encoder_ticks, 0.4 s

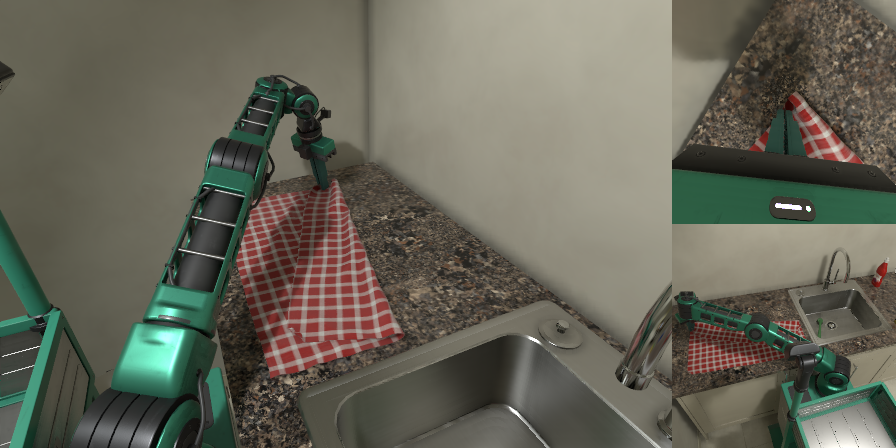R joints -57 60 18 27 66 65 -28, 755 621 927, 20 15 -97, 44 -90 -5, 3. Camera 396 -430 1444, 30 81 -51, 92 -38 -5
1398,2734,2253,2360,2800,2788,1732,3

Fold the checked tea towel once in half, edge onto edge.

1369,2702,2176,2383,2747,2866,1755,6
